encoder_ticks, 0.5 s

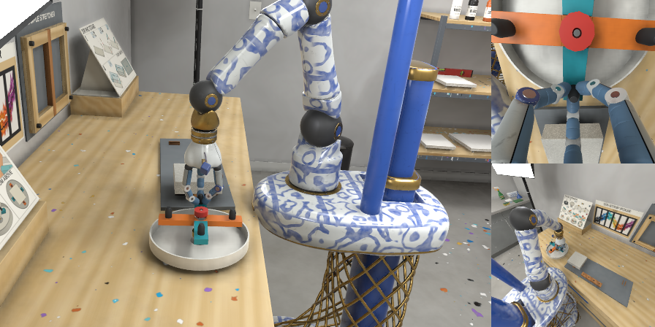R joints -50 14 -22 124 8 43 47, 372 181 949, 0 1 -100, 91 -42 0, 9, tips 0 -12 145, 11 6 146, -11 6 146. Torso joints 531. Base. Camera 357 1231 1475, -8 -92 -38, -100 5 8
1479,2208,1793,3456,2144,2540,2584,9,0,-12,145,11,6,146,-11,6,146,531,0,0,2048

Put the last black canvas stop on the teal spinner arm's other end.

1477,2207,1793,3452,2139,2550,2590,12,0,-14,145,13,7,146,-13,7,146,530,0,0,2048
